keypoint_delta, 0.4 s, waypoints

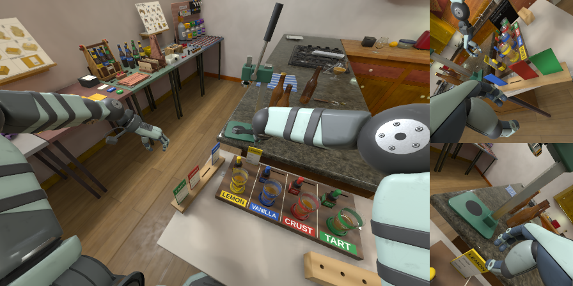R 173 453 457, 2 100 9, 39 -9 91, 26, tips 13 20 105, 20 59 105, 5 58 105, -8 34 55. L -223 452 414, 0 100 -1, -99 0 -13, 37, tips 13 -15 104, 20 -64 105, 5 -64 105, -9 -34 55. Base. Camera 640, 0 71 70, 100 0 0

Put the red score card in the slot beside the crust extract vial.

R417499462512502494469500511t500499500i500500500m500500500r500500500 L500500500495500500504500501t500500500i500500500m500501500r500500500 B500500500
